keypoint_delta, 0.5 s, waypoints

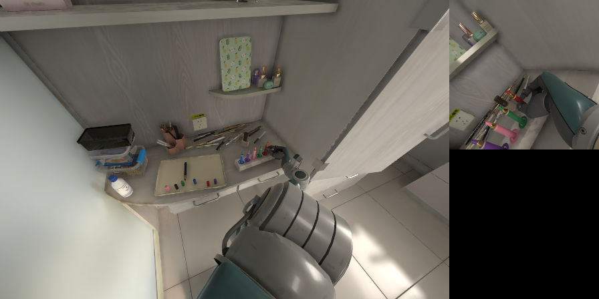R 227 574 532, -76 21 61, 63 0 78, 1, tips 16 34 125, 16 57 126, 6 44 67, -11 41 59, -21 40 54. Base. Head -53 47. Camera 657, 0 74 68, 100 0 0

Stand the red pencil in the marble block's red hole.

R500512499503499505497499498t501506498i500495498m500500500r501500500l500501500 B500500500
